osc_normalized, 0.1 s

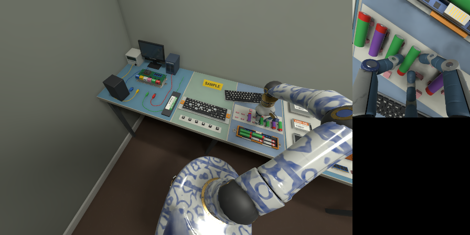R 567 -170 22, 0 -29 -96, 1 96 -29, 33, tips 0 -24 147, 21 12 147, -21 12 147. Camera 4 176 691, 49 19 -85, 36 -93 0

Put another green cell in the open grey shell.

[0.004, 0.001, -0.001, 0.000, 0.000, 0.000, 0.53, 0.000, 0.000, 0.000, 0.000, 0.000, 0.000, 0.000, 0.000, 0.000]
